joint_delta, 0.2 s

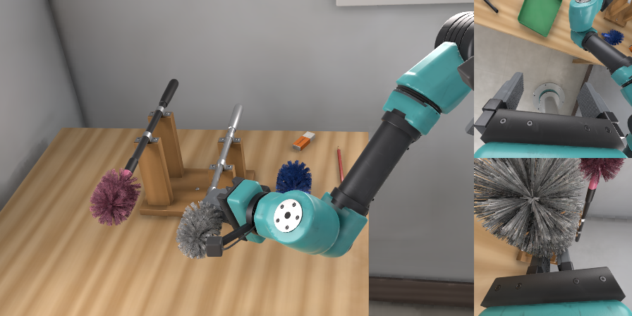R joints -19 75 67 -115 68 32, 888 0 920, 79 -56 -26, 29 -3 96, 15. L joints -22 5 126 -43 37 -129, 513 192 1144, 44 -5 -90, 1 -100 7, 94. Camera 730 769 1575, 12 -80 -59, -99 -7 -10

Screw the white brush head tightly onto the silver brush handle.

R509511507429536572510 L500500500499500501500
